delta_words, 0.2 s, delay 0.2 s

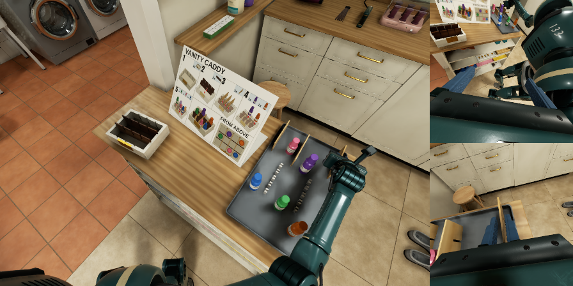R 447 637 338, 45 61 65, 82 0 -58, 17. L -606 359 35, 80 59 12, 24 -13 -96, 110. Base. Camera 1542, -1 84 54, 100 1 0

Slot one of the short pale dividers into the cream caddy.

R right 0 tipaway 0 close 16 L right 0 B500500500
